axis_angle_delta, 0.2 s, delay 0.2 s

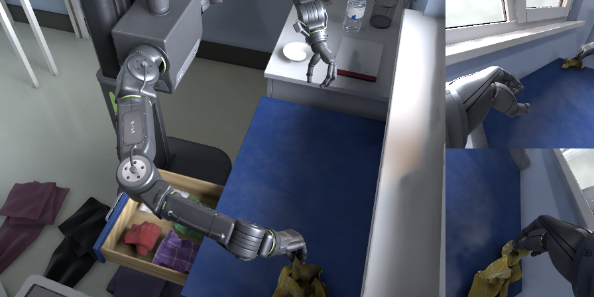R 585 -490 214, 35 -12 -93, 50 86 8, 0, tips 11 39 105, 18 43 106, 1 41 107, -10 39 102, -23 40 92. L 529 22 336, -15 -58 -80, -95 31 -5, 29, tips 13 -18 105, 18 -60 105, 3 -60 105, -11 -60 102, -23 -62 92. Base. Camera 606 -992 1217, -23 60 -77, 95 32 -3

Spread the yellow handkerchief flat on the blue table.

right position: -1.1 2.2 9.1; rotation: 0.74 0.33 -0.59 14.1; thumb: 0.4 2.3 -1.1; index: -0.2 -1.5 -0.7; middle: 0.2 -0.9 -0.5; ring: 0.0 0.1 0.0; little: 0.0 0.1 0.0
left position: -0.5 -1.6 0.6; rotation: -0.86 0.49 -0.13 3.9; gripper: 3.0; thumb: 0.0 -0.1 0.0; middle: 0.0 -0.1 0.0; little: 0.0 0.0 0.0
base: 0.0 0.0 0.0
